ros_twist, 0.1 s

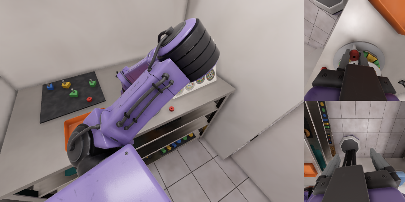R 388 -170 385, 0 0 -100, 0 -100 0, 94. L 283 463 93, 0 0 -100, -26 97 0, 29. Base. Head 52 48. Camera 98 63 629, 41 53 -74, 79 -62 0

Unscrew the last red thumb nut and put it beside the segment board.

right_twist: {linear: {x: 0.000, y: 0.000, z: 0.000}, angular: {x: 0.00, y: 0.00, z: 0.00}}
right_gripper: {position: 0.094}
left_twist: {linear: {x: 0.000, y: 0.000, z: 0.000}, angular: {x: 0.00, y: 0.00, z: 0.00}}
left_gripper: {position: 0.044}
cmd_vel: {linear: {x: 0.000, y: 0.000}, angular: {z: 0.00}}
head: {pan: 0.00, tilt: 0.00}
